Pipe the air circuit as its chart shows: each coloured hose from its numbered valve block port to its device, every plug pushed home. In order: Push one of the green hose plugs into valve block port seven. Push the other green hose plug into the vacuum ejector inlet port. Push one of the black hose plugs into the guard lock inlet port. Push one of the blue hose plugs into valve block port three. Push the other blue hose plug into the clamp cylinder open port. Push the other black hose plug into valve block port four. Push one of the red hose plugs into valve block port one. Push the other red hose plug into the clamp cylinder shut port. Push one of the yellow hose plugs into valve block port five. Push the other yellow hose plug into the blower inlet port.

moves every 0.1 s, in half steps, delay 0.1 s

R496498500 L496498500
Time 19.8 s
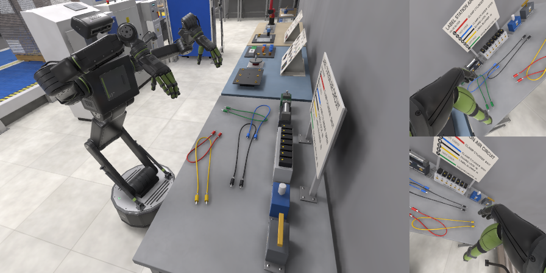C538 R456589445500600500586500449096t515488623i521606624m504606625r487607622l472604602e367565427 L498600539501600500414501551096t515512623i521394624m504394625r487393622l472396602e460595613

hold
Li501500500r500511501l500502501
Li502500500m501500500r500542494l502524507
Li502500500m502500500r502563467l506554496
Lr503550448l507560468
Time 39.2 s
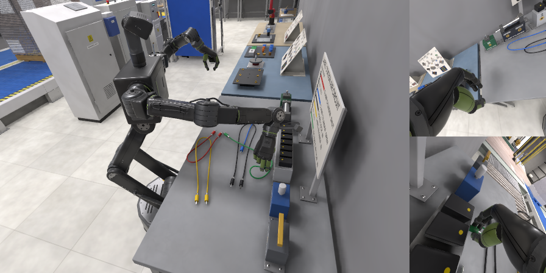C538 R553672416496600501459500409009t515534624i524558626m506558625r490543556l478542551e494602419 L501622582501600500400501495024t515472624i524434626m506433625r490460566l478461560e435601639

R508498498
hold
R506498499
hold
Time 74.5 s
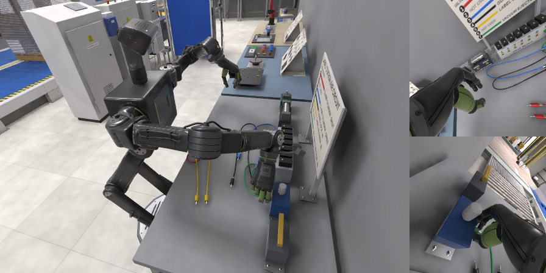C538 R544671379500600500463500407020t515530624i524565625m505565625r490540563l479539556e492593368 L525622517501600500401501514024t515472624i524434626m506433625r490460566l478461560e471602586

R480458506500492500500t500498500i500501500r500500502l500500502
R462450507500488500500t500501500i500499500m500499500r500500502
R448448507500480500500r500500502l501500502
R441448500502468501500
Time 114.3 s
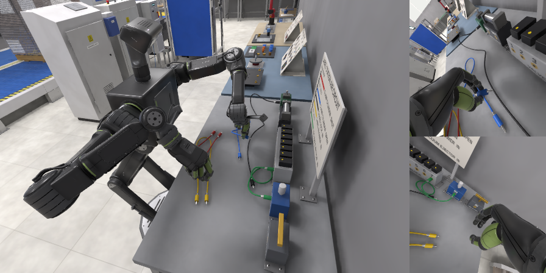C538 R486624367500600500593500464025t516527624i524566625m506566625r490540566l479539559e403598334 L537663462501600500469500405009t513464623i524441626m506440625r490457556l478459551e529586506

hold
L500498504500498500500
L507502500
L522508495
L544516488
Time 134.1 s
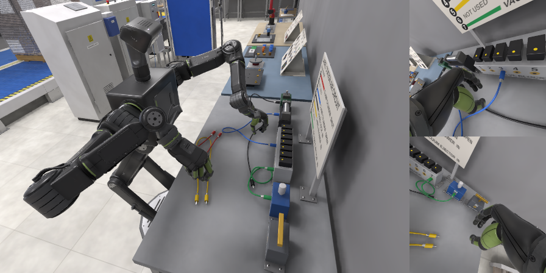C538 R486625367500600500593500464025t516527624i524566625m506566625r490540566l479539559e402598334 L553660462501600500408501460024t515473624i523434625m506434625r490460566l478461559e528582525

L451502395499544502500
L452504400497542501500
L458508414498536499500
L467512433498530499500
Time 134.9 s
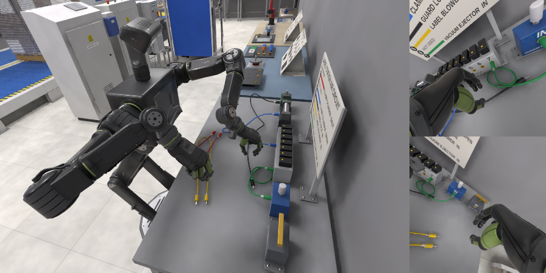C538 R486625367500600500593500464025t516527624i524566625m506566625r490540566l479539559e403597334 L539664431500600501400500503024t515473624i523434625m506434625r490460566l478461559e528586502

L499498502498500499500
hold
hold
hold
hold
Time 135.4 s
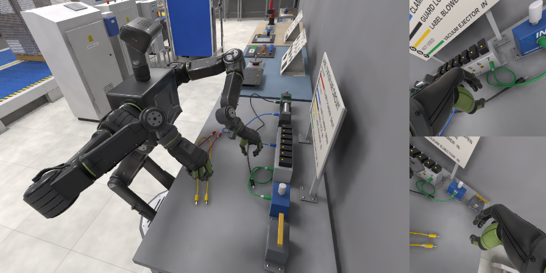C538 R486624367500600500593500464025t516527624i524566625m506566625r490540566l479539559e403598334 L539664431501600500400501503024t515473624i523434625m506434625r490460566l478461559e528586501

hold
hold
L500498504
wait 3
L498506503
L498518503
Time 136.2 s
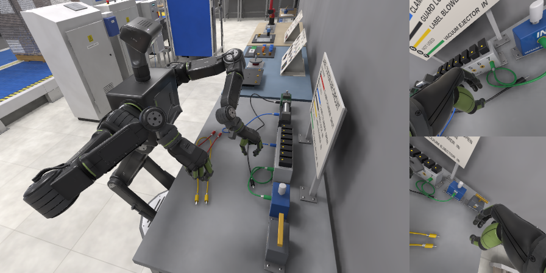C538 R486624367500600500593500464025t516527624i524566625m506566625r490540566l479539559e403598334 L539664431501600500400501503024t515473624i523434625m506434625r490460566l478461559e528586502

L498536503
L499548502
L499552502
L499548502
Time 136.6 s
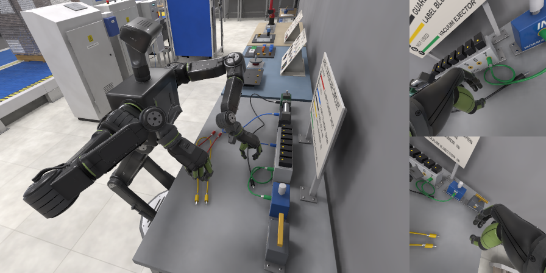C538 R486624367500600500593500464025t516527624i524566625m506566625r490540566l479539559e403598334 L539671431500600500400500503024t515473624i523434625m506434625r490460566l478461559e529590500

L498536503e503538495
L498528503e503536499
L498516503e501524498
L499508502e502514501
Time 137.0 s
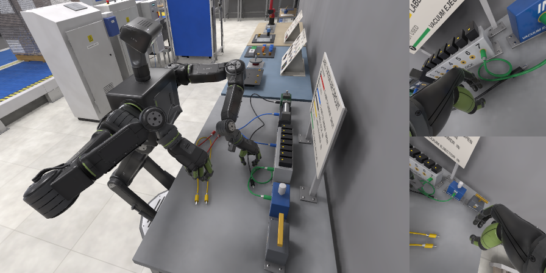C538 R486625367500600500593500464025t516527624i524566625m506566625r490540566l479539559e403598334 L539680431500600500400500503024t515473624i523434625m506434625r490460566l478461559e529598499

hold
hold
L498500503
hold
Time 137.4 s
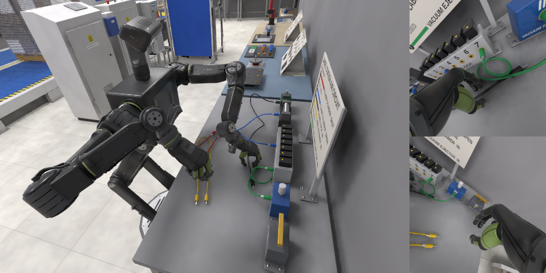C538 R486625368500600500593500464025t516527624i524566625m506566625r490540566l479539559e403597334 L539681431500600500400500503024t515473624i523434625m506434625r490460566l478461559e530600499

Lt500496500i500504500m500504500
hold
Li500504500m500504500
Lt500496500i500504500m500504500
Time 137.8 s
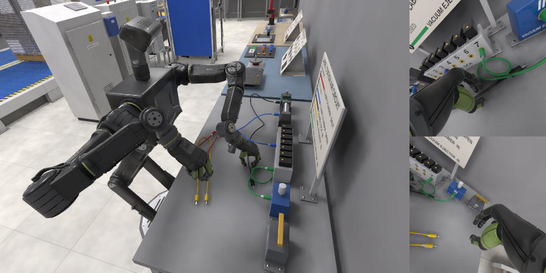C538 R486624367500600500593500464025t516527624i524566625m506566625r490540566l479539559e403597334 L539681431500600500400500503018t515470624i523438625m506437625r490460566l478461559e530600500

Lt500496500i500504500m500504500
Lt500496500i500504500m500504500
Lt500495500i500504500m500504500
Lt500495500i500504500m500504500
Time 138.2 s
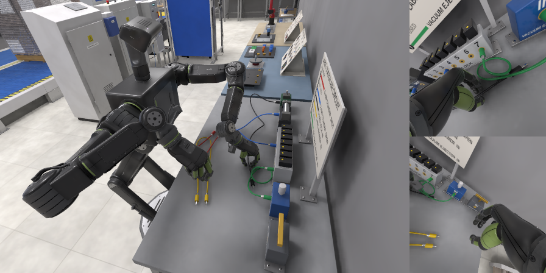C538 R486624367500600500593500464025t516527624i524566625m506566625r490540566l479539559e403597334 L539681431500600500400500503010t515467625i523443625m506443625r490460566l478461559e530600500

Lt500494500i500504500m500505500
Lt500494500i500505500m500505500
Lt500494499i500505500m500505500
Lt500492500i500505500m500505500
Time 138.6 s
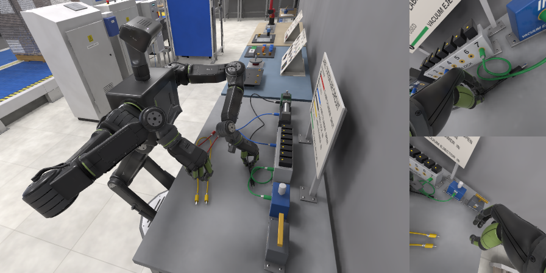C538 R486624367500600500593500464025t516527624i524566625m506566625r490540566l479539559e403597334 L539681431500600500400500503002t515464625i524447626m506447626r490460566l478461559e530600500

Lt500491499i500506499m500506500
Lt500490499m500505499
Lt500490497i499504499m499504498
Lt500485495i498505498m499507496r500500498l501499498
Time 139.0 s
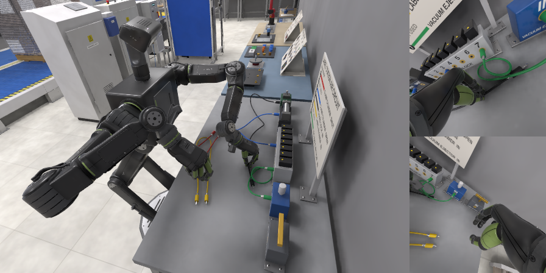C538 R486624368500600500593500464025t516527624i524566625m506566625r490540566l479539559e403597334 L539681431500600500400500503000t515463627i524451625m507449627r490460566l478461559e530599500

Lt501479493i497507497m499510495r500500497
Lr500500497l501500497
Lt501479494r500500497l501500498
Lr500500497l500500498
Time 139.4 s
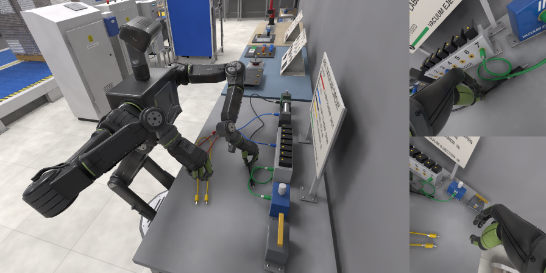C538 R486624368500600500593500464025t516527624i524566625m506566625r490540566l479539559e403597334 L539681431501600500400501503000t516462626i524452625m508450627r490460562l479461556e530599500

Lr500500497l500500498
Lr500500497l500500498
Ll500499498
Lr500499497l500499498
Ll500499498
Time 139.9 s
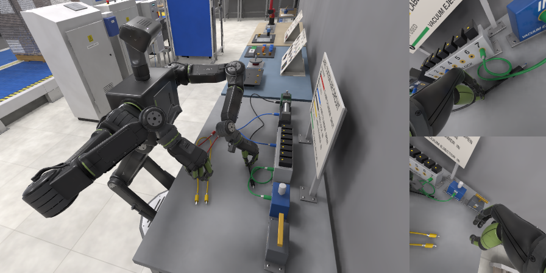C538 R486624368500600500593500464025t516527624i524566625m506566625r490540566l479539559e403597334 L539681431501600500400501503000t516462627i523452625m508450627r490460559l479460554e530599500

Ll500499498
Lr500499499
L495506504l500499499
L488506507r500499499
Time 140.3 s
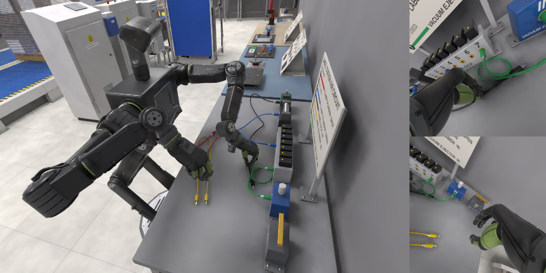C538 R486624368500600500593500464025t516527624i524566625m506566625r490540566l479539559e403597334 L539681431501600500400501503000t516461626i523452625m508450627r490458557l478458551e530599500

L475504513r499499499
L458504521
L446504525r500499500
L441504529
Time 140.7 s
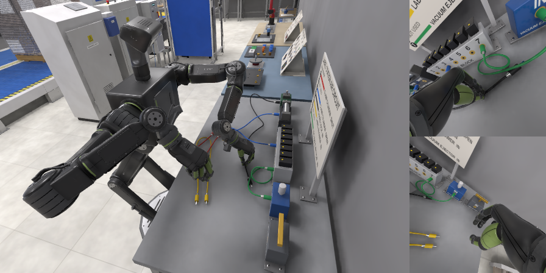C538 R486625367500600500593500464025t516527624i524566625m506566625r490540566l479539559e403597334 L532681434501600499400501503000t516461626i524452625m508449627r490457556l478458551e530599500

L442504527
L446504525
L459504519
L471504515
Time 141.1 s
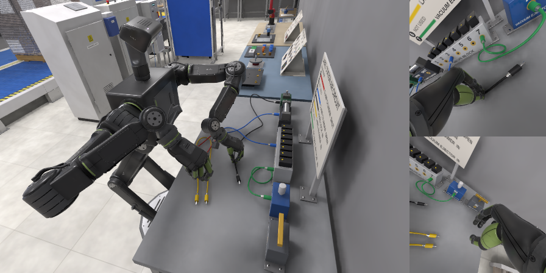C538 R486624367500600500593500464025t516527624i524566625m506566625r490540566l479539559e403597334 L523681438501600499400501503000t516461626i524452625m508449627r490457556l478458551e530599500

L483504508
hold
hold
L499498502500500500500
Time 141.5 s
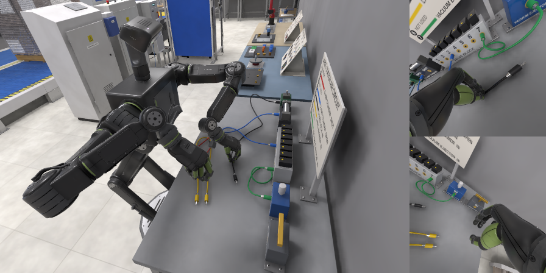C538 R486624367500600500593500464025t516527624i524566625m506566625r490540566l479539559e403597334 L520681439501600499400501503000t516461626i524452625m508449627r490457556l478458551e530600500

hold
hold
hold
hold
Lt500486496i499502499m498505496r500500501l500501501
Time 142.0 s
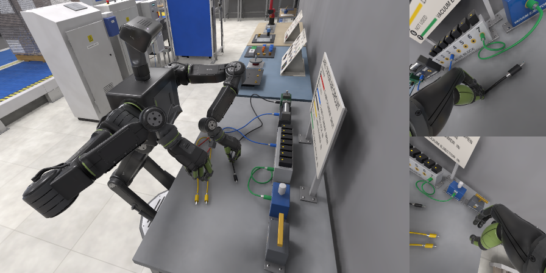C538 R486624368500600500593500464025t516527624i524566625m506566625r490540566l479539559e403597334 L520681439501600499400501503000t516460626i523452625m508449627r490457556l478458551e530600500

Lt499499498i501492501m499495498r500500504l501502504
Lt499510498i500488500m499486498r500501506l500501505
Lt499514498i501487500m499486499r500502508l501502507
Li500483500m499489500
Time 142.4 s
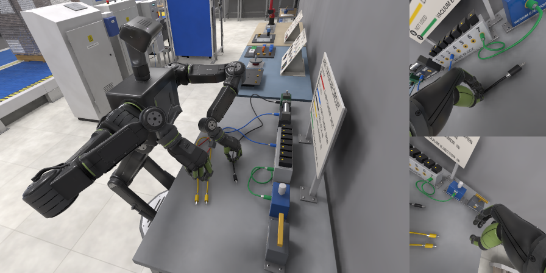C538 R486624367500600500593500464025t516527624i524566625m506566625r490540566l479539559e403597334 L520681439501600499400501503006t515464625i523445625m507440625r490458561l478460555e530600500

Lt500506500i500486500m499496500r500502503
Li500494500m500499500r500501501l500500501
Li500501501
L498500503
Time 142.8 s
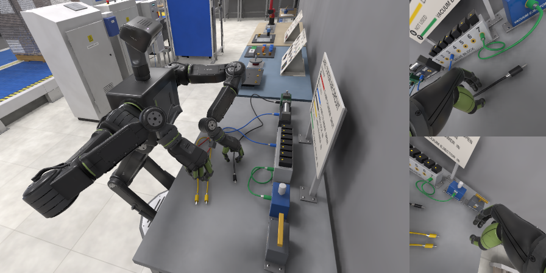C538 R486624367500600500593500464025t516527624i524566625m506566625r490540566l479539559e403597334 L520681439501600500400501503026t515473624i524431625m506433625r490460566l479461559e530600500

L495500504
L496490502502500501500i500501500
L498478499502502501500
L501468487
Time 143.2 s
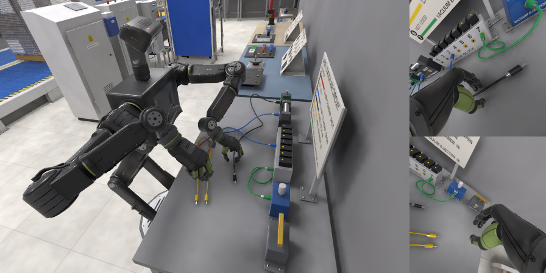C538 R486624367500600500593500464025t516527624i524566625m506566625r490540566l479539559e403597334 L520679439501600500400501504025t515473624i524433626m506433625r490460566l478461559e530598500

L499460471
L499456450
L497458434
L496460429
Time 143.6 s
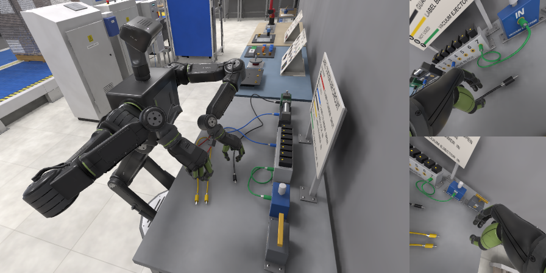C538 R486624368500600500593500464025t516527624i524566625m506566625r490540566l479539559e403597334 L520670429500600500400500504025t515473624i524433626m506433625r490460566l478461559e527594493

L497462431e484502454
L497470448e490520467
L497480467e494524480
L498490485e498518492
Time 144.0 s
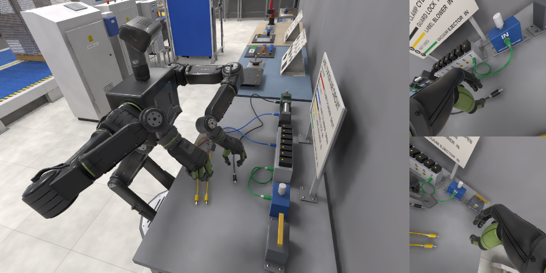C538 R486624367500600500593500464025t516527624i524566625m506566625r490540566l479539559e403597334 L520665417500600501400500504025t515473624i524433626m506433625r490460566l478461559e525595486

L498496496
hold
hold
hold
L499508502498502499500e502516501
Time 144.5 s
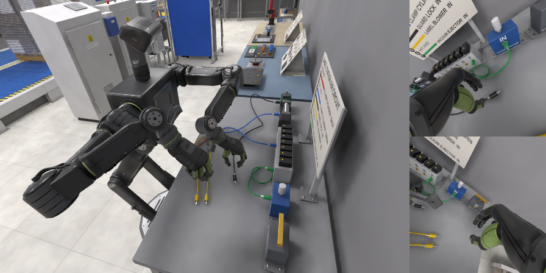C538 R486624368500600500593500464025t516527624i524566625m506566625r490540566l479539559e403597334 L520664416500600500400500504025t515473624i524433626m506433625r490460566l478461559e525598485

L502518501e502526501
Re498504499 L503534499500504500500e502544501
L504546498500506500500e501556503
L501550498e498564503
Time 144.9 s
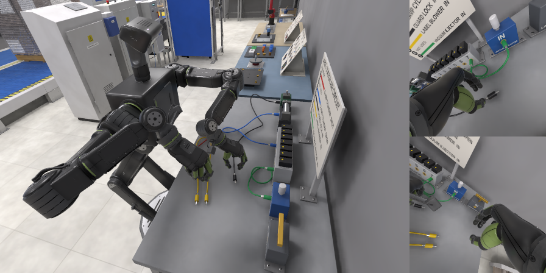C538 R486625368500600500593500464025t516527624i524566625m506566625r490540566l479539559e403597334 L520668415501600500400501506025t515473624i524433626m506433625r490460566l478461559e525603485

L500550500500502500500e494562501
L499540502e494546501
L499526502e494536501
L499516502
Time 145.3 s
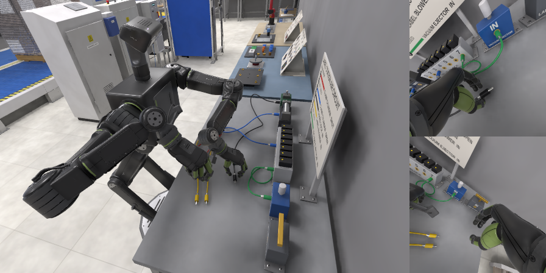C538 R486625367500600500593500464025t516527624i524566625m506566625r490540566l479539559e403597334 L521680415501600500400501508025t515473624i524433626m506433625r490460566l478461559e524617486

L498508503
L498502503
hold
Li500501500
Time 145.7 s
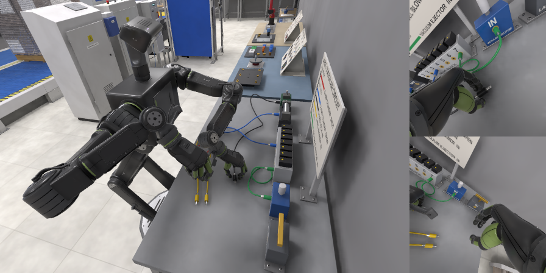C538 R486624368500600500593500464025t516527624i524566625m506566625r490540566l479539559e403597334 L521681415501600500400501508025t515473624i524434626m506433625r490460566l478461559e524618486

L499500502
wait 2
L497500501500496500500t500495500i500506500m500505500
L497500501500492500500e494514494
Lt500495500i500506500m500505500e495516497
Lt500495500i500507500m500505500
Lt500495500i500507500m500505500
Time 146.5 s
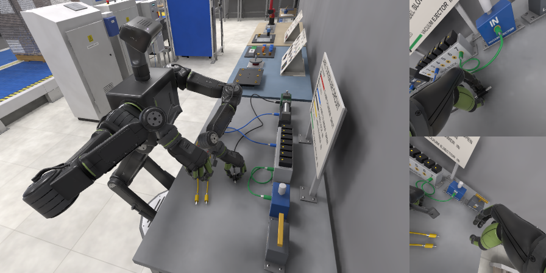C538 R486625367500600500593500464025t516527624i524566625m506566625r490540566l479539559e403597334 L520681414501600500400501504015t515469625i524439626m506438625r490460566l478461559e524620486

Lt500500499i500502499m500506500
Lt501493498i499505498m500502499
Lt502484495i498508497m499505497r500499498l500499498
L496500502t503475491i498511496m499508495r500500497l501500497
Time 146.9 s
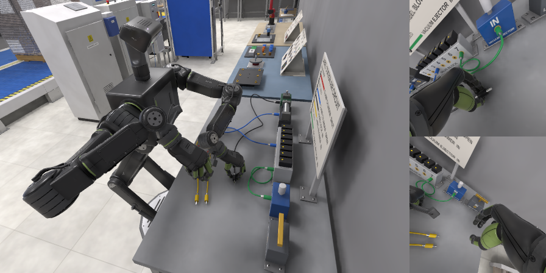C538 R486625368500600500593500464025t516527624i524566625m506566625r490540566l479539559e403597334 L521681414501600500400501504012t515469625i524442626m507442626r490460566l478461559e524620486

L496498502t503475491i498512496m499510495r500500497l501499497
L499492502500502500500i497513495r500500497l501499498
L501480503500504500500r500500497l500500498
L501454503500504500500t503484495i497510496m500507497r500500497l500500498
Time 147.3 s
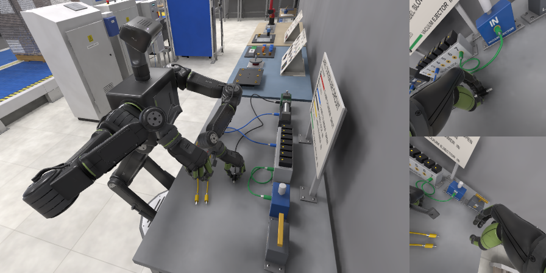C538 R486625367500600500593500464025t516527624i524566625m506566625r490540566l479539559e403597334 L520681414501600500400501505009t514466624i525442626m506442625r490460562l479460556e524620486

L502434504500504500500r500500497l500500498
L505424510500496500500r500499497l500499498
L511430519500484500500l500499498e508440503
L520452532500468500500t503482494i498511496l500499498e507436504
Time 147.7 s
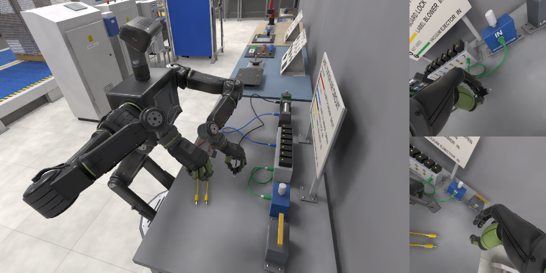C538 R486624367500600500593500464025t516527624i524566625m506566625r490540566l479539559e403597334 L521669415501600500400501506010t514467624i524442626m506442625r490460559l479460553e525613487

L530478543500454500500t503480493i498512496m500508496r499499499e505448503
L537498550500446500500t503483495i498510497m500507497r499499499l500499499e501454503
L538506553500442500500e499456502
L538506555500440500500t503481494i498511496m499508496r500499499e497460501
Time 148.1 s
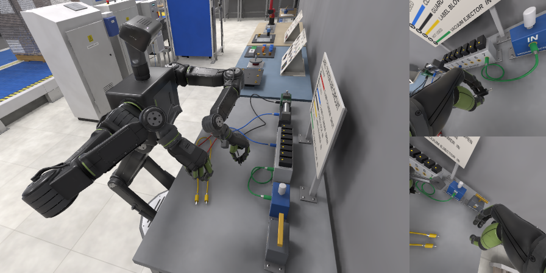C538 R486625368500600500593500464025t516527624i524566625m506566625r490540566l479539559e403597334 L527663423501600500403500475010t514466624i524442626m506442625r490458557l478458551e526601488

L538504555500440500500t503479492i498513495m499509495e500474504
L539506554500440500500t504477491m499510495r500499499e502486508
L541508555500440500500t504480493i497512496m500509496e502490508
L538508555502440501500t503484495i497510496m500507497
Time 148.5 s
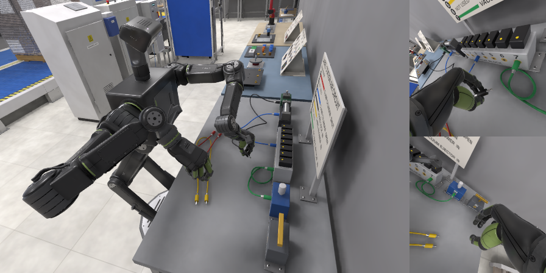C538 R486624367500600500593500464025t516527624i524566625m506566625r490540566l479539559e403597334 L536665435500600499425500434009t514466624i525442626m506442625r490458556l478458551e527594490

L538506553502442501500e504502512
L544510542500450500500e502500504
L551514528500462500500e500510496
L553516510500476500500
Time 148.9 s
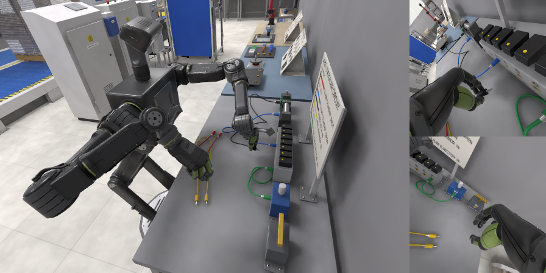C538 R486624368500600500593500464025t516527624i524566625m506566625r490540566l479539559e403597334 L545667445500600499459500409010t514466625i524442626m506442625r490457556l478458551e528594493

L552514497501490498500t504482494i498511496
L540508493t503483494i498510496
L525504495500500500500t504481493i498511496m500508496
L511500498t503483494i498510496
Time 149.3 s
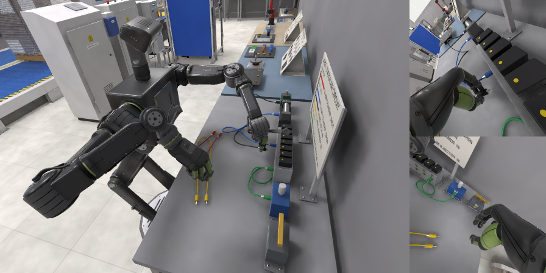C538 R486625367500600500593500464025t516527624i524566625m506566625r490540566l479539559e403597334 L557671446500600500469500405009t514466624i524442626m506442625r490457556l478458551e527599489

Lm499507497
Lm499507497
hold
hold
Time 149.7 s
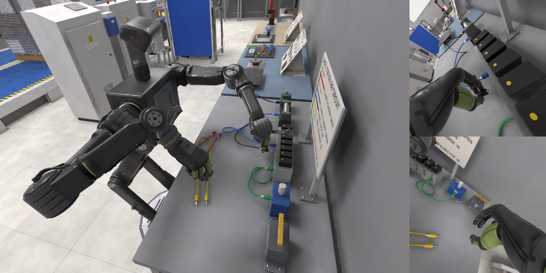C538 R486624368500600500593500464025t516527624i524566625m506566625r490540566l479539559e403597334 L558671445500600500469500405009t514466624i525442626m506442625r490457556l478458551e527599489

L504496500501474503500
L508496498501454506500e489538465
L508498498501466506500t504482494i497511496m500508496
L509500501t505480493i497512496m500509496e493526486
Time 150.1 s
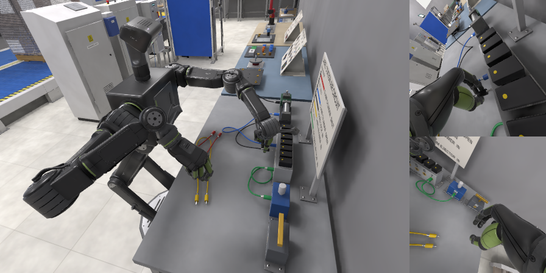C538 R486625367500600500593500464025t516527624i524566625m506566625r490540566l479539559e403598334 L559671445497600501491500400009t514466624i524442626m506442625r490457556l478458551e525604484

L510498499t504482494i497511496m500508496e494514491
L507500500t504483495m499507497e494512491
L507498500e495510490
L507498500t504483494i498510496e495510490
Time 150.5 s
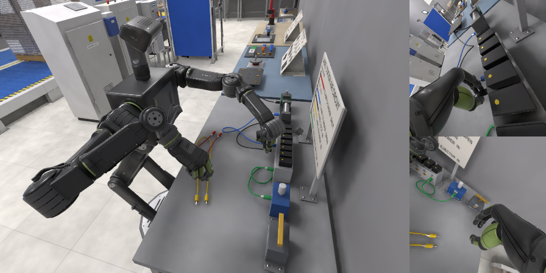C538 R486625368500600500593500464025t516527624i524566625m506566625r490540566l479539559e403597334 L561671444497600501492500400010t515466625i524442626m506442625r490457556l478458551e524606483

L507498500e495512490
L507498500e494512491
L507496500
L504498500
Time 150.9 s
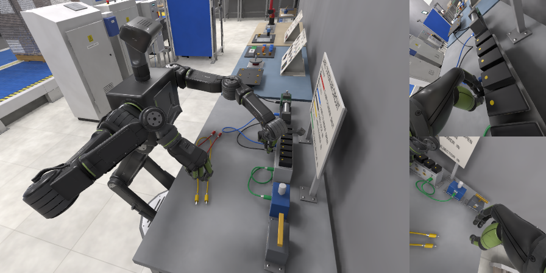C538 R486624367500600500593500464025t516527624i524566625m506566625r490540566l479539559e403597334 L563671444497600501492500400009t514467624i524443626m506442625r490457556l478458551e523608481

L504498500t505481493i498511496m500508496
Lt506479492i498512495m500509495
Lt506477491i497513495m500511495
hold
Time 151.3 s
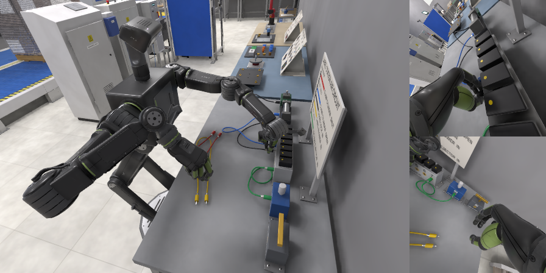C538 R486624368500600500593500464025t516527624i524566625m506566625r490540566l479539559e403597334 L563671443496600501492501400009t514466624i524442626m506441625r490457556l478458551e523609480

L503498502499500497500t507473489i496516494m499513494
L508498498499500494500t509460478i496523489m499520489
L514496497497500493500t509457475i496525488m499521488
L515496495493500493500t510457475
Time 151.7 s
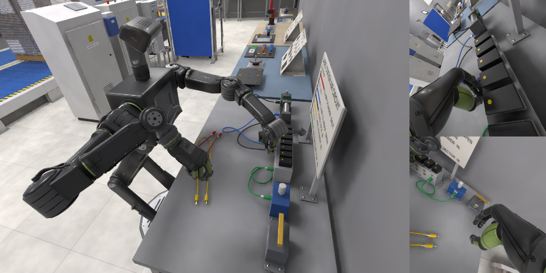C538 R486624368500600500593500464025t516527624i524566625m506566625r490540566l479539559e403597334 L564671443499600500492500400008t513465624i522442626m504442625r490457556l478458551e522609480

L515496495489500495500m500522487
L519496493483500496500i496526487
L520498491482500498500t509459475m499522487
L521498490485500498500
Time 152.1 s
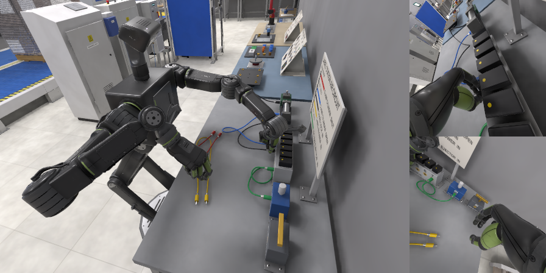C538 R486624368500600500593500464025t516527624i524566625m506566625r490540566l479539559e403597334 L565671442499600491492491401008t512463623i524441626m506440625r490457556l478458551e524608484

L520496487
L514498483506502494500
L513498480521502490500
L514498483525502487500
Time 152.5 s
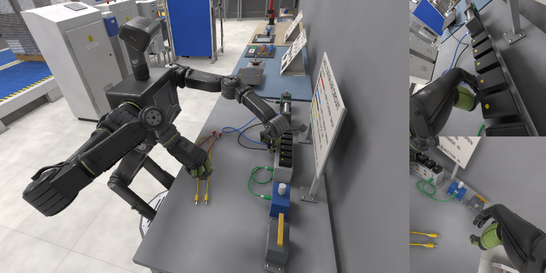C538 R485624368500600500593500464025t516527624i524566625m506566625r490540566l479539559e403598334 L566671442501600497493497400007t512461622i524440626m506438626r490457556l478458551e521609477

L515496488522502488500t509462477i495527487
L517496496505504492500
L518496502491504496500
L517496504489502498500
